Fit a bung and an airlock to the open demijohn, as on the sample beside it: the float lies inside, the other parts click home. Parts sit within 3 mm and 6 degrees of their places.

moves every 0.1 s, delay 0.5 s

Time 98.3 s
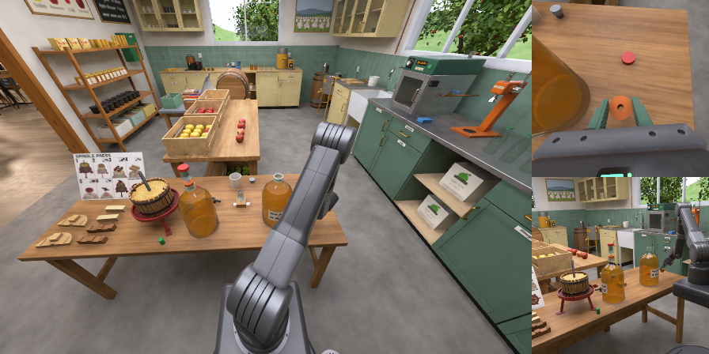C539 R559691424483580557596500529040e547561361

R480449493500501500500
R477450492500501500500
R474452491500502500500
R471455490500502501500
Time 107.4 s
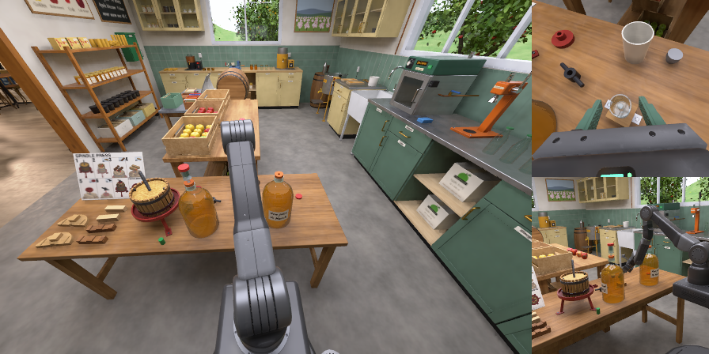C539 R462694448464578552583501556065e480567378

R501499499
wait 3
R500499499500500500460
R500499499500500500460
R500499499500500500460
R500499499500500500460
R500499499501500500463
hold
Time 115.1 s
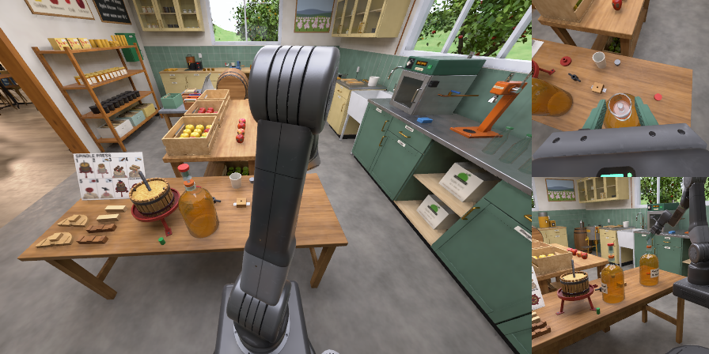C539 R516620421475578558592501540051e511520317

R446504478500488500500
R447510478500489501500
R448514478500489501500
R449516478500490502500
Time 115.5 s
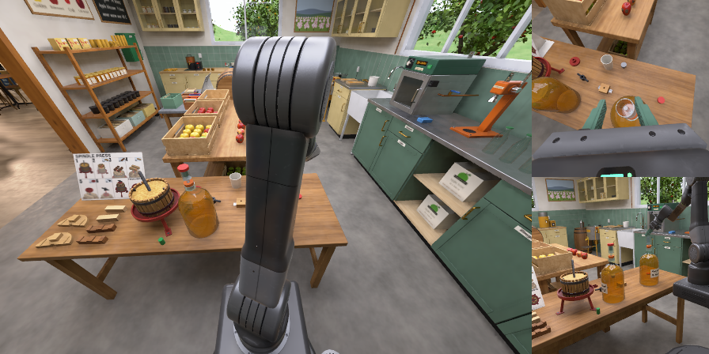C539 R507610417471578556589500546051e507518310

R450516478500492502500
R450516478499494502500
R449517479498496502500
R450517479498498502500
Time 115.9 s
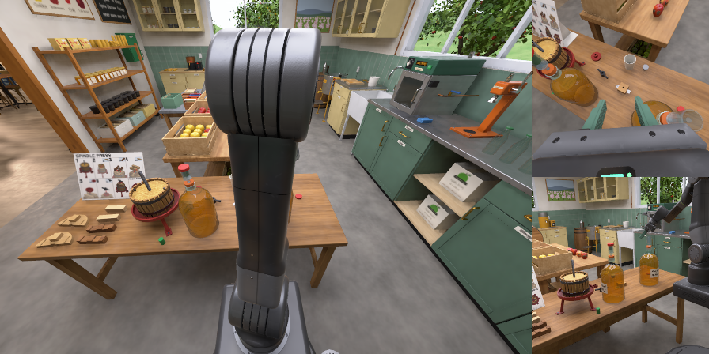C539 R487612409463577551581500559051e502517303

R451517480498501501500
R451517481498504500500
R452519482499507499500
R454520482500509498500
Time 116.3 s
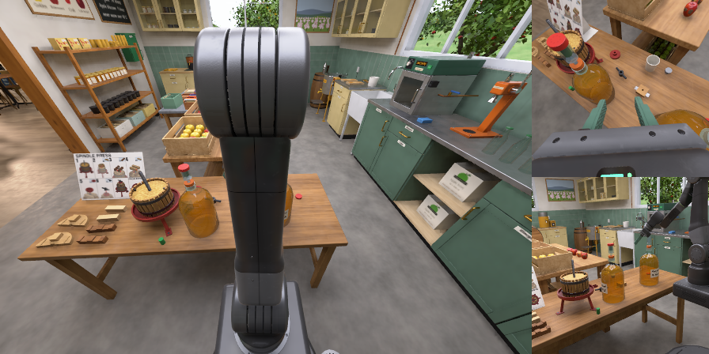C539 R463620399455577545573502569051e499517303

R458520483501510497500
R466517487502510497500e477505512
R471516489502508498500
R471518490503508499500
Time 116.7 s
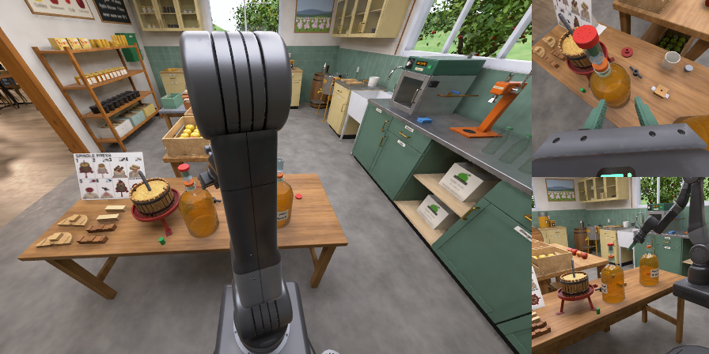C539 R441627391456578545575504566051e494517306

R464524487503510499500
R460529486504511500500
R460532487503510500500
R461534490502508501500
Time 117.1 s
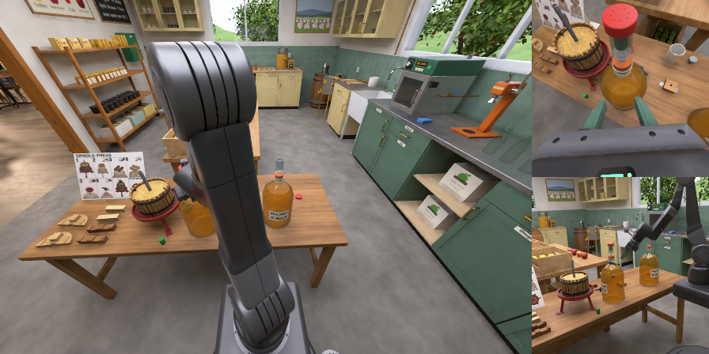C539 R425636384467579552584499554051e484519311

R460535492501507502500
R460536495500506502500
R461537498498505502500
R462538501498503501500
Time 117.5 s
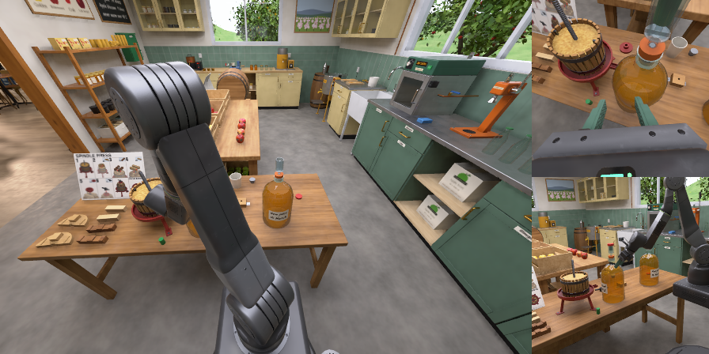C539 R409648379476576560591496541051e466525317

R462538503498502501500
R463539505
R465539508499501501500
R471537507
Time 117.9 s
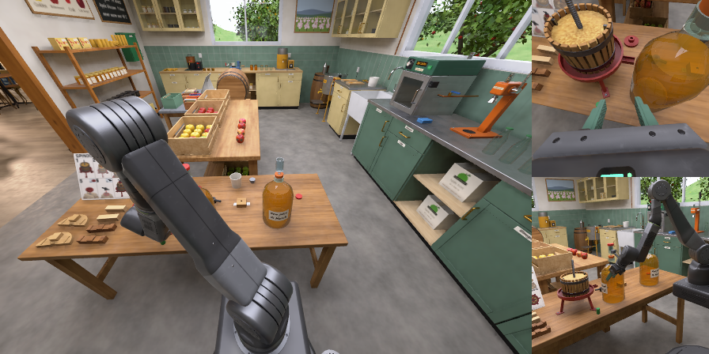C539 R391663376481576563595497531051e443537321

R482532505499500500500
R491522503
R497510501
hold
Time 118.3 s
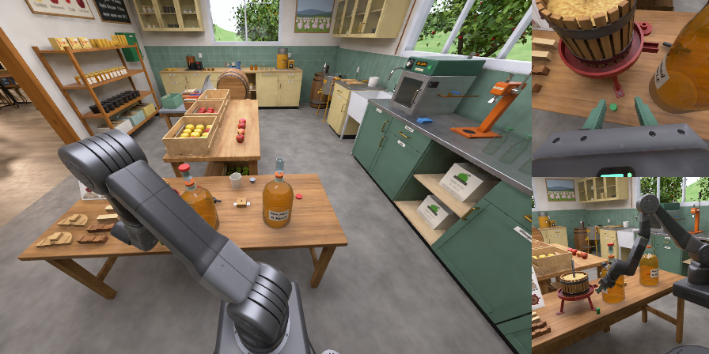C539 R377679377483577561596499528051e426553324

hold
hold
hold
hold
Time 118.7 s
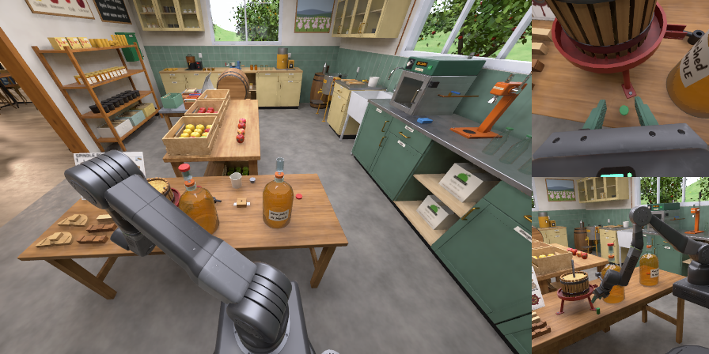C539 R367693380483578560596499528051e417567327

R502498500
R503498500
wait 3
R502510499500500501500
R504521500
